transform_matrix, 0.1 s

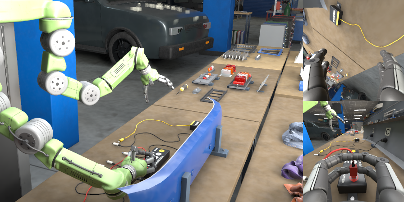R 514 149 76, 1 100 -5, 100 -1 -1, 0, tips 19 -6 129, 18 3 129, -18 14 129, -18 -15 130. L 351 664 178, 28 50 -82, -80 -35 -49, 126, tips 18 74 147, 18 -74 147, -18 -74 147, -18 74 147. Base. Camera 1010 -989 705, -37 88 -31, 92 40 2
right matrix: 0.010 1.000 0.006 0.514 0.055 -0.007 0.998 0.149 0.998 -0.010 -0.055 0.076; gripper: 0.000; thumb: 0.019 -0.006 0.129; index: 0.018 0.003 0.129; middle: -0.018 0.014 0.129; ring: -0.018 -0.015 0.130
left matrix: 0.531 -0.798 0.285 0.351 -0.794 -0.351 0.497 0.664 -0.297 -0.490 -0.820 0.178; gripper: 0.126; thumb: 0.018 0.074 0.147; index: 0.018 -0.074 0.147; middle: -0.018 -0.074 0.147; ring: -0.018 0.074 0.147
base: 0.000 0.000 0.000

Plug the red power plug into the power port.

right matrix: 0.010 1.000 0.007 0.514 0.055 -0.007 0.998 0.149 0.998 -0.010 -0.055 0.070; thumb: 0.019 0.015 0.111; index: 0.018 -0.028 0.099; middle: -0.018 -0.019 0.102; ring: -0.018 0.018 0.101
